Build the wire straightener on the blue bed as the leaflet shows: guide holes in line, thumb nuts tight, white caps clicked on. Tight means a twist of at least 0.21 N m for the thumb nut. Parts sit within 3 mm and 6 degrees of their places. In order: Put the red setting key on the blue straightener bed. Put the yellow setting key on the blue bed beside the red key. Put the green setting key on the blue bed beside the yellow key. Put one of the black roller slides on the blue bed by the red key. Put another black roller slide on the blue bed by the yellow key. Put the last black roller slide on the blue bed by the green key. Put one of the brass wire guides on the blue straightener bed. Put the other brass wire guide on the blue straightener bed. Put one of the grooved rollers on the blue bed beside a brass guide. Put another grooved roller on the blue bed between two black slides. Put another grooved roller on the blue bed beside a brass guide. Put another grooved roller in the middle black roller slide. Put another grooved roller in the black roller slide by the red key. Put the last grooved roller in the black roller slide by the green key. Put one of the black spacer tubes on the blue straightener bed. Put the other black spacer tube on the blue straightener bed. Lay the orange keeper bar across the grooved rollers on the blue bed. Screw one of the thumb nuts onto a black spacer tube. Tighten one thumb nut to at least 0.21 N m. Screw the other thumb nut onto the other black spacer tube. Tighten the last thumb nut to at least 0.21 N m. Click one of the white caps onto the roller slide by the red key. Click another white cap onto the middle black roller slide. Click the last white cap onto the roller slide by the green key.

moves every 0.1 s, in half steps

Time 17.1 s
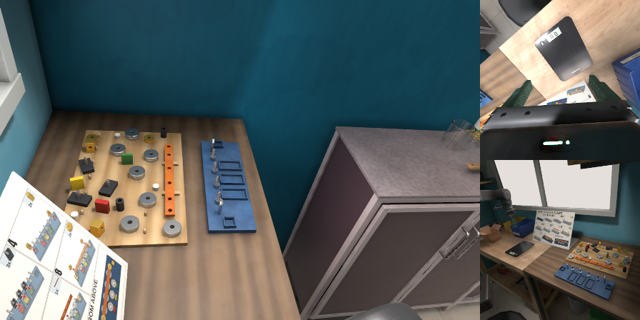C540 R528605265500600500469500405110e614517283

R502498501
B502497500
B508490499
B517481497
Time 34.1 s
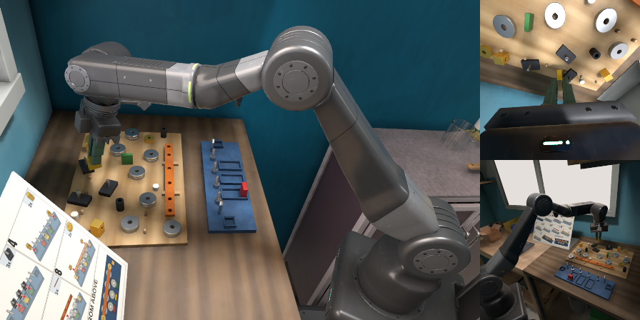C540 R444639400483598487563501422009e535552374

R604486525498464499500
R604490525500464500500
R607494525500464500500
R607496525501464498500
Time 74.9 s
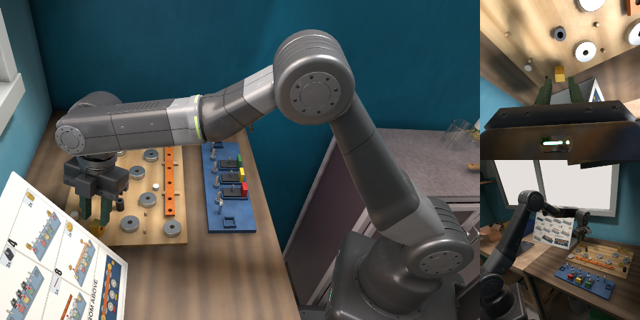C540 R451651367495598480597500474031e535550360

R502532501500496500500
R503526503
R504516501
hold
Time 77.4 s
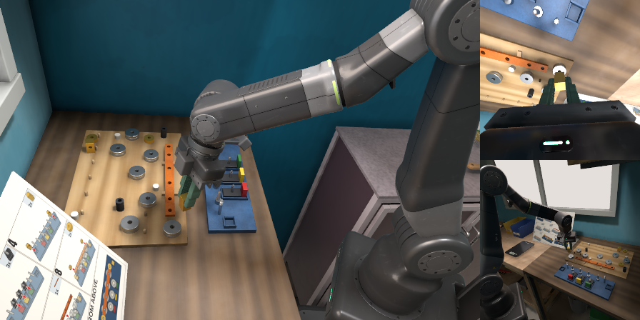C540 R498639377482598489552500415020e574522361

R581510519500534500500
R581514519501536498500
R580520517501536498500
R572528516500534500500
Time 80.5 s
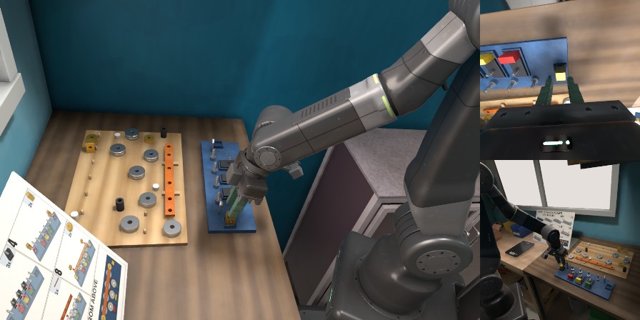C540 R521646383480598497515500401028e587517361

R435460534499496504500
R412478546499494504500
R403488549499494504500
R402492548500494506500
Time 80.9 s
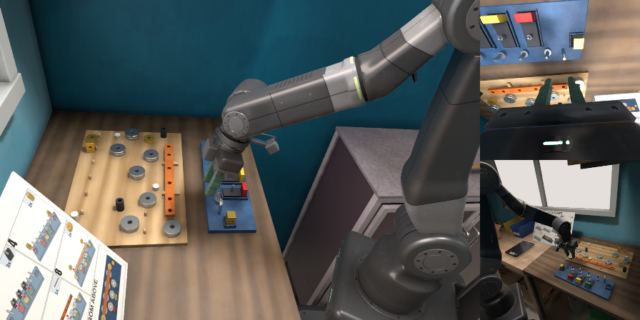C540 R504640392477597495518500402031e579520365

R403494549500494506500
R403496549500494506500
R403498549499494507500
R403500549498494506500
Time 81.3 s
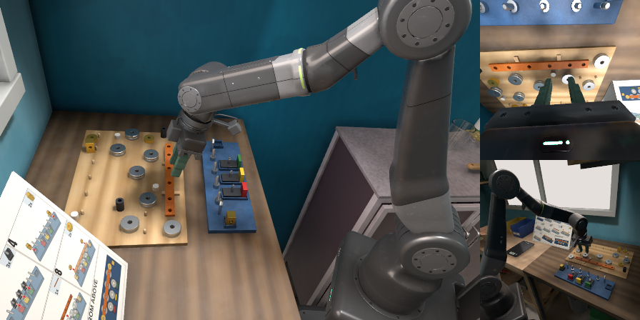C540 R483640403474596494523500403031e565527371

R403502549498496506500
R405504548499496507500
R405504548499494507500
R405504548499494507500
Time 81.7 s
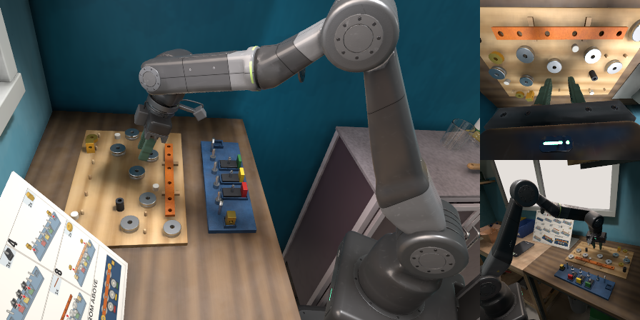C540 R463641413470595491527500404031e550538378

R405508548499494507500
R405510548499494507500
R405512548498494506500
R409516546499494504500
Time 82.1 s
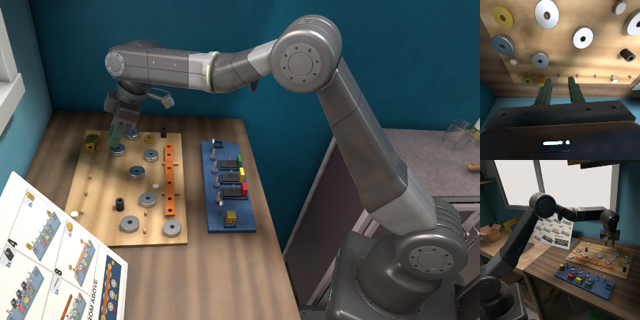C540 R442643424467594489531499405031e536555386

R414520543500494506500
R432522534500496506500
R457524524499498504500
R478518510
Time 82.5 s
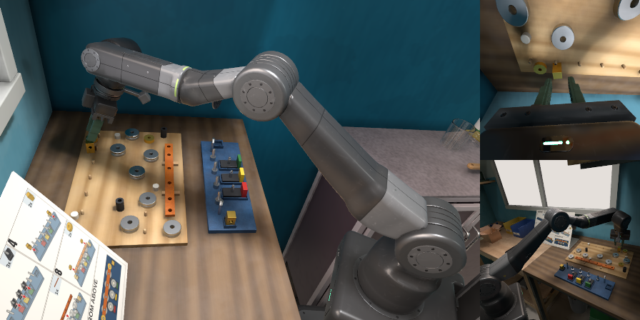C540 R427648432466593487535500406031e526574392

hold
hold
hold
hold
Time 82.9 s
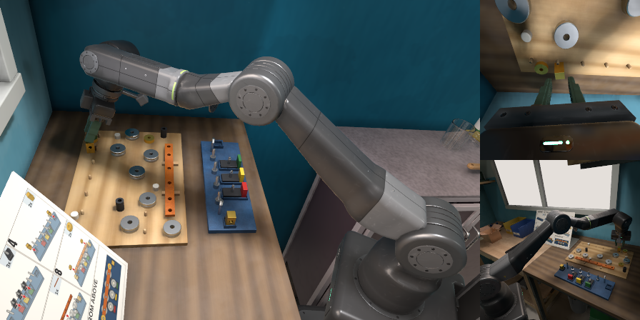C540 R426649432465593487535500406031e525576392

R500502500500498500500
R501508498500494500500
R501518498500494500500
R501526498500494500500
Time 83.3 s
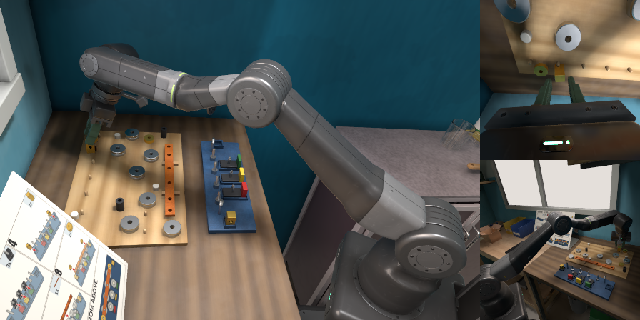C540 R426652432466593486538500407031e525577393

R501526498
R503518500
R503508500
hold
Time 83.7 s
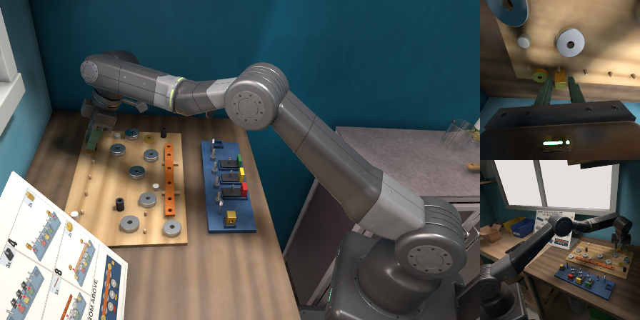C540 R426656432466593485539500408031e524579393

hold
R501496498500500500469
hold
hold
hold
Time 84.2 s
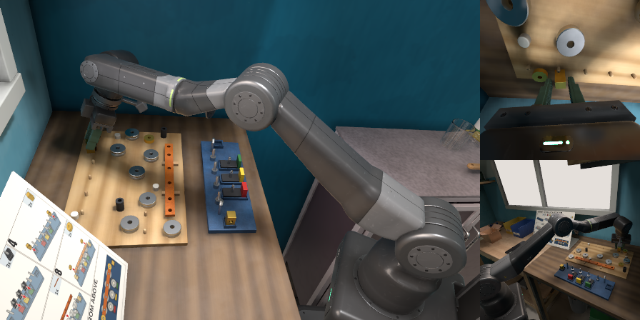C540 R426656432466593485539500408020e524579393

hold
hold
R503496500
R503480500
R506458500
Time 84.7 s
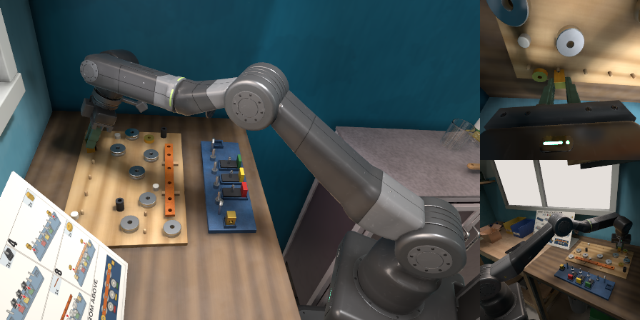C540 R426655432466593485539500408020e524579393

R527436505500502503500
R554430514502506501500
R580438523500508500500
R596456526498508499500
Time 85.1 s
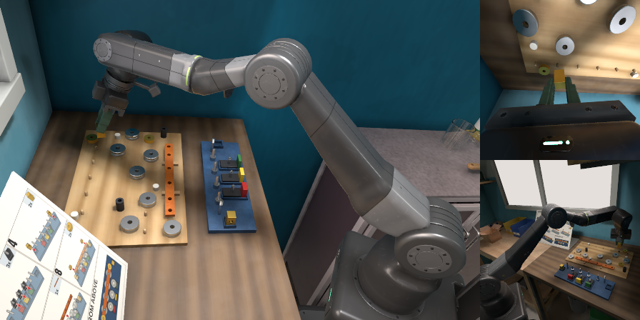C540 R436642435465593487536500407020e532563393

R605472528498508499500
R607480528500508500500
R607488528500508500500
R609492529501508498500
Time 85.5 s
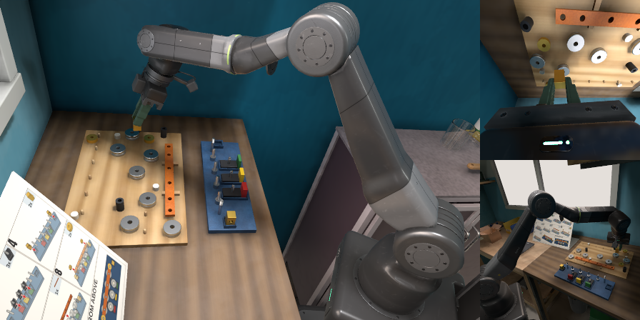C540 R455638440464592488530500405020e547547394

R609498529501508498500
R607502528500508500500
R607506528498510499500
R606508529500510497500
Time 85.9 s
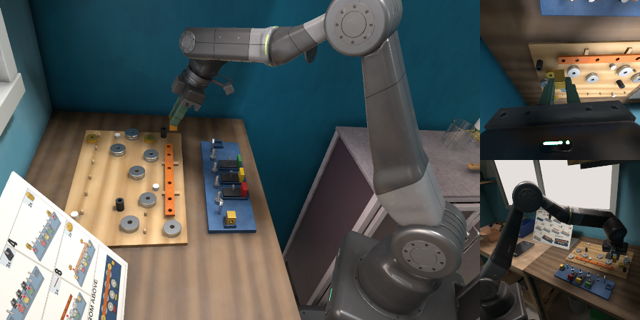C540 R481638447463592491523500403020e560537395

R605514528501508498500
R605520528500508500500
R599528526500508500500
R586534522500506500500
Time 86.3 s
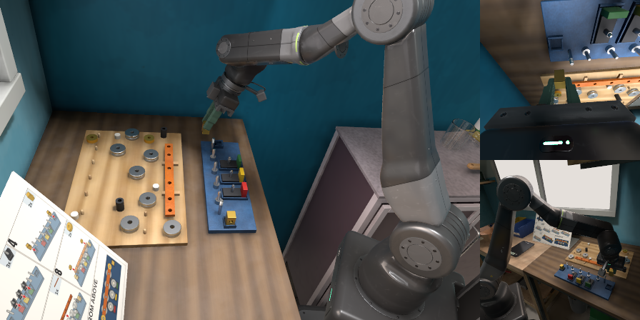C540 R503643453462592493517500401020e570532397

R557534514501504498500
R532530506
R513518500
R506504500500502500500
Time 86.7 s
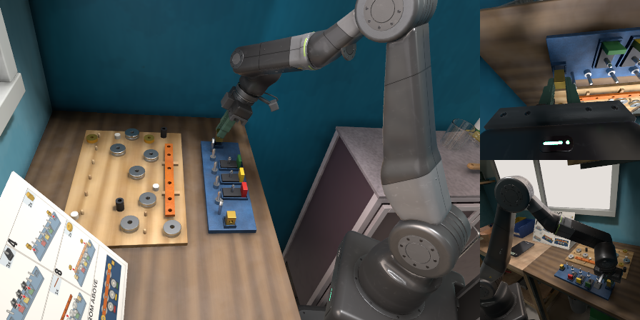C540 R511649455463593494516500401020e572533400

R501498498
hold
hold
R500504497
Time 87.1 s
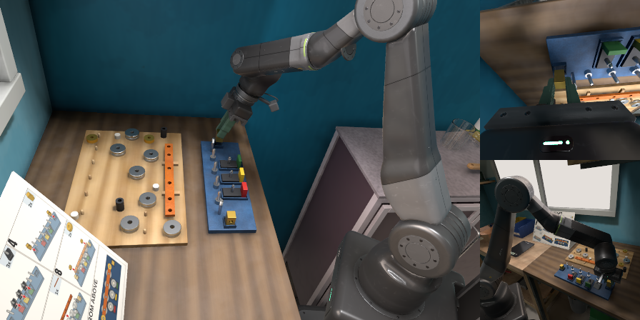C540 R511650455463593495515500401020e572533400

R498510496
R498514496
R500512497
R501512498
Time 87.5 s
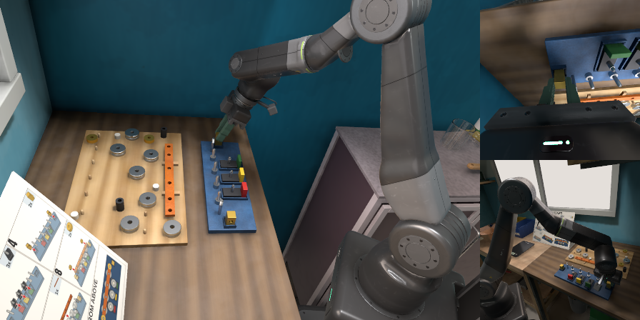C540 R511653455463593494515500401020e570534401

R501514498
hold
R501502498
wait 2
R501500498500500500510
R501500498500500500508
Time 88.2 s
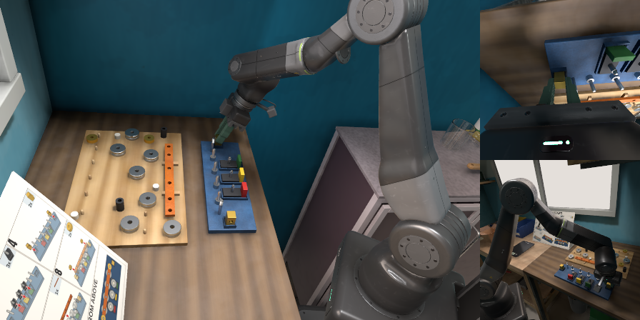C540 R511654455463593494515500401020e570535402

hold
hold
hold
hold
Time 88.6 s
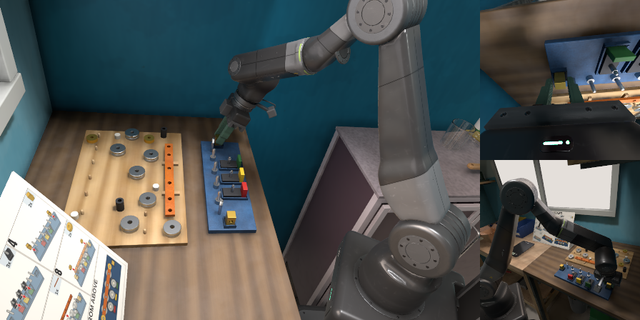C540 R511655455463593494515500401028e569535402

R500488497
R500470497
R499452492500498500523
R499438483501496498500
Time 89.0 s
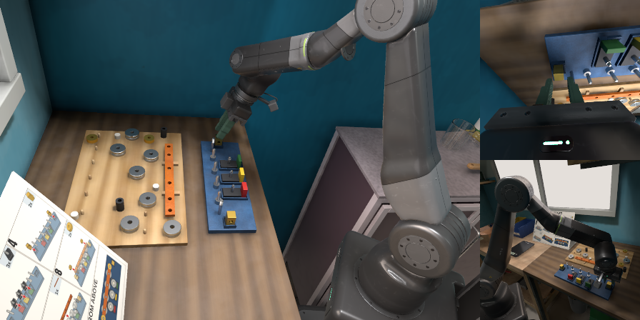C540 R511649454463593494515500401028e572533400

R492442457501486496500
R483460423502474491500
R477478400503468487500
R474488392506466487500
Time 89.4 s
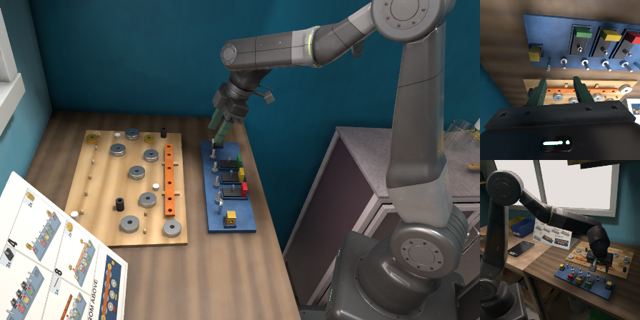C540 R506640438472595490534500406051e573528390

R476494391506464487500
R478498393506464487500
R478500393507464488500
R475502393507464488500
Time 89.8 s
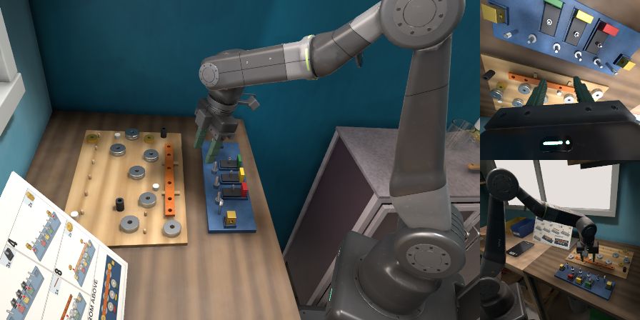C540 R501640415484598489557501418051e570526379

R477506394507464488500
R475510396508466491500
R475512396509466492500
R477514397511464491500
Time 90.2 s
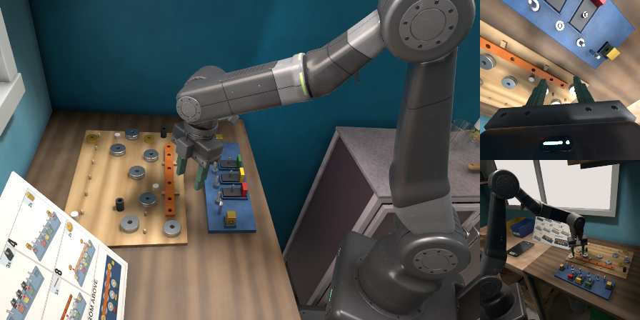C540 R495642393494600493576501436051e566526368

R477520403511464491500
R478524408511468493500
R481528426508474496500
R490528453504484498500
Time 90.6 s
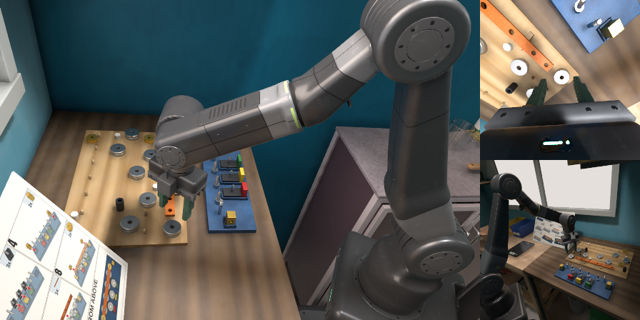C540 R490648375500600500589500454051e560529358

R495522478501492498500
hold
hold
hold
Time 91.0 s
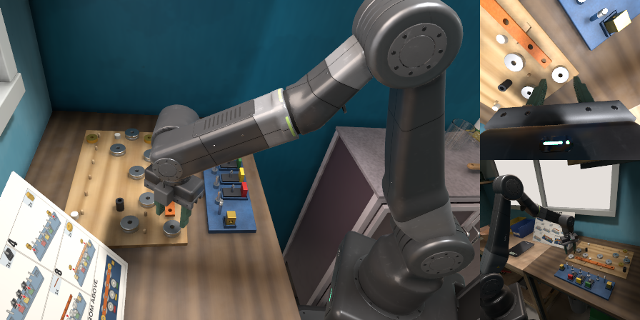C540 R490650374500600500590500455051e557531357

R503498500
hold
hold
R503498503
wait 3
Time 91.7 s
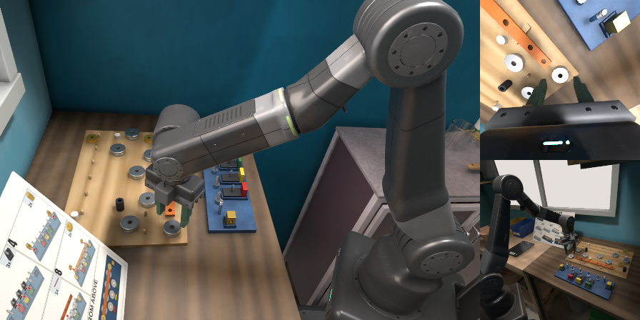C540 R490650374500600500590500455051e558530357

R503512500
R503526500
R503538500
R503540500
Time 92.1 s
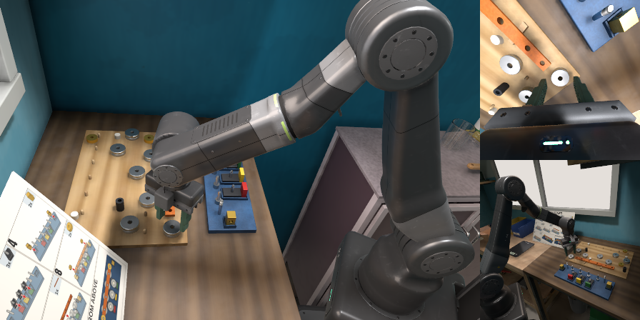C540 R490655374500600500589500455051e555532357

R503534500
R503524500
R503512500
hold
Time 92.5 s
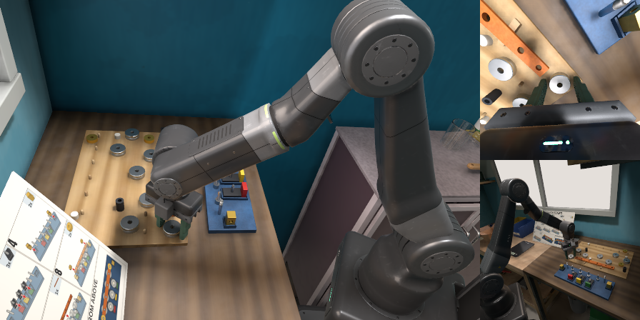C540 R490661374500600500589500455051e552535357

hold
R502500501500500500460
R502500501500500500460
R502498501500500500460
R503498500500500500460
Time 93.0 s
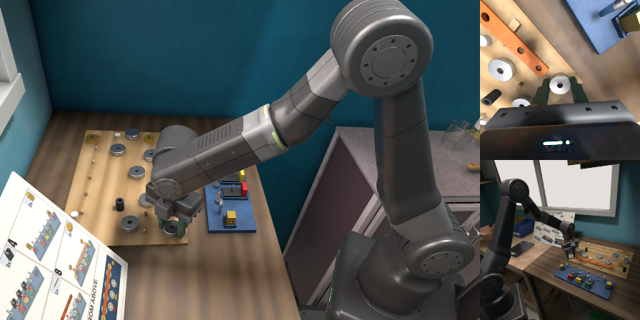C540 R490661374500600500590500455038e551535357

R503494500500500500490
R503480500500500500490
R503464503499500502490
R511442509500506503500
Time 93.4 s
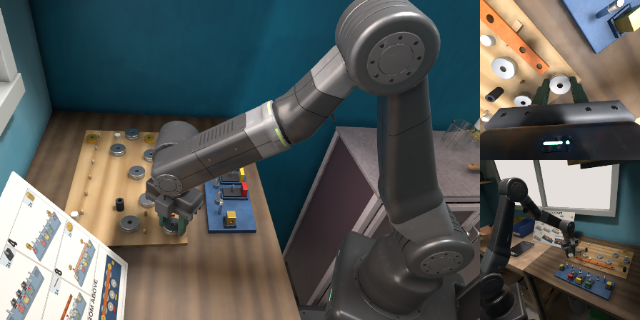C540 R490658374500600500590500455038e554533357

R522430521500512500500
R540436539500516500500
R556452558500516500500
R567470567500518500500
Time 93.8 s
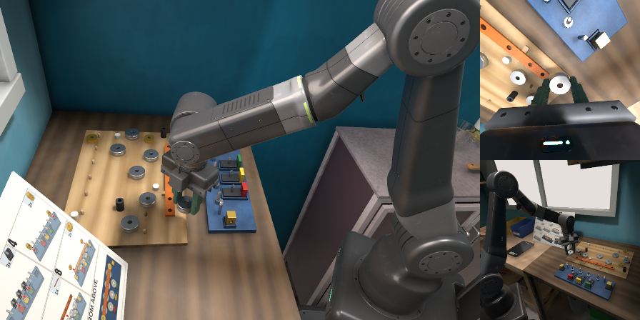C540 R498645381499600500584500446038e565526360

R570484566501518498500
R565498563501518498500
R557506556500516500500
R542512540500510500500
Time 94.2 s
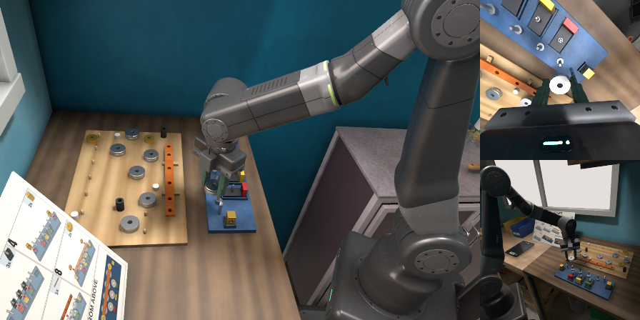C540 R511644395500600500577500436038e573523366

R526514525501506498500
R512510510
hold
hold
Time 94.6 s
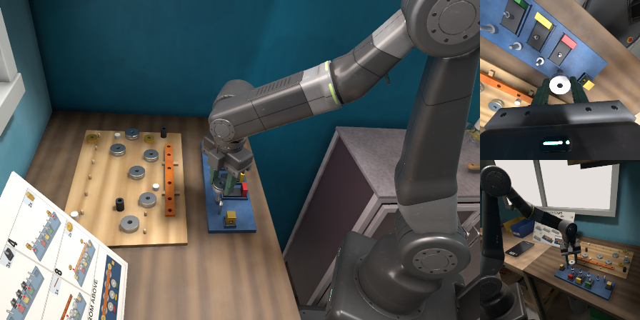C540 R515646398500600500575500434038e573523367

hold
R501504498
R503512500499500502500
R503516500
R503514500
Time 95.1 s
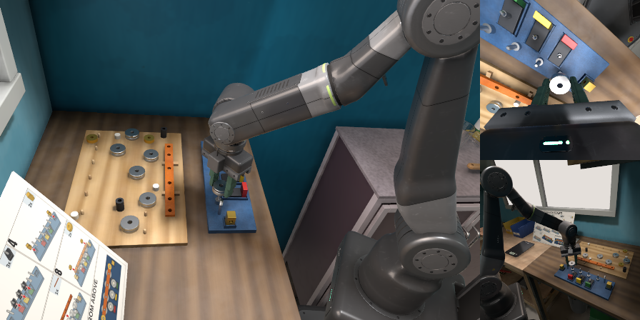C540 R515649398500600500575500434038e571523368

R501514498
R501514498
R503518500
R503520500
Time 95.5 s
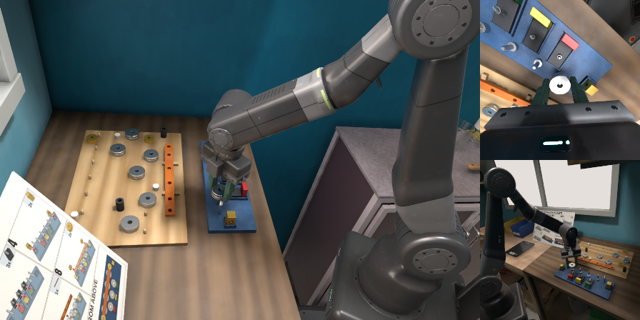C540 R515652398500600500575500434038e569525368

R503520500
R501518498
R501510498
hold
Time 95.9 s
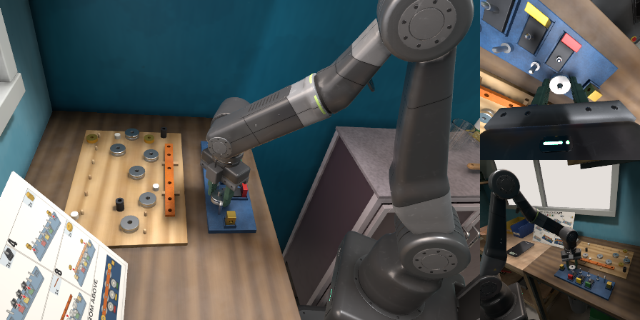C540 R515657398500600500575500434038e566526369

hold
R502498501502500501510
hold
hold
hold
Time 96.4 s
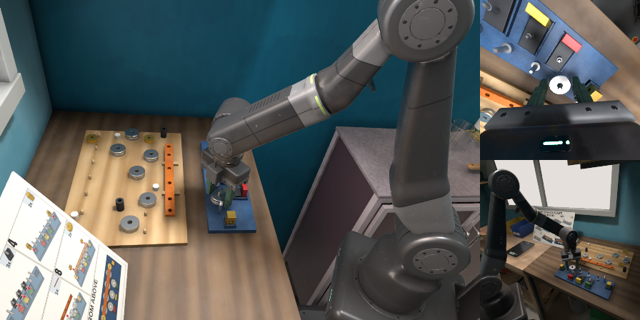C540 R515656398499600500575501434048e566526369

R501490498
R501476498
R503458500
R503442500
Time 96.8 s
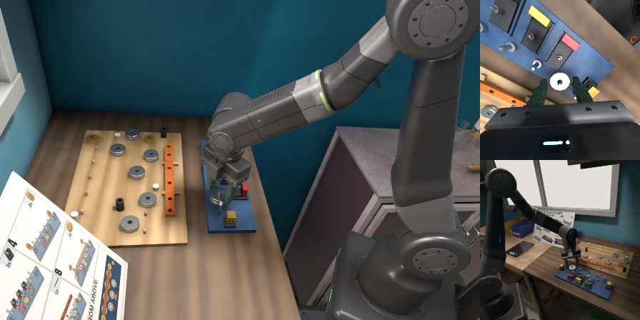C540 R515652398499600500575501434048e569524368

R483442496500502500503
R447454492498504499500
R415472489498506499500
R402490486500506500500
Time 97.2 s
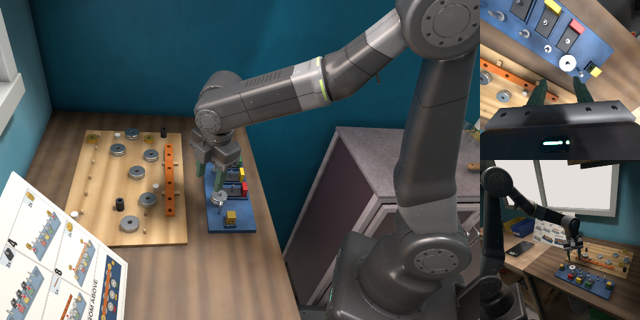C540 R505642397500600500573500432051e569524367

R401502484500504500500
R399508486500506500500
R404516487
R414524488502504501500
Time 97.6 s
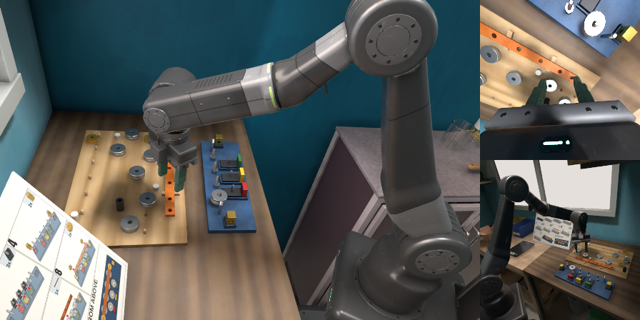C540 R483644394501600500571500429051e554533366

R435530490500504503500
R461530493499504502500
R483520499
R496508499
